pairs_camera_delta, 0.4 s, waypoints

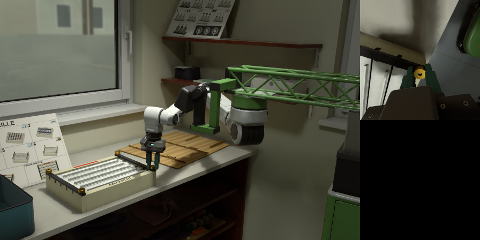R -117 200 1585, -5 97 23, 98 9 -20, 23. Base. Camera 678, 3 -97 -25

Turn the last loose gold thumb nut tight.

position x=+0 y=+0 z=+0 rotation rx=-0.2 ry=-0.3 rz=-0.2 grip=+15 | base forward=+0 left=+0 turn_left=+0.0
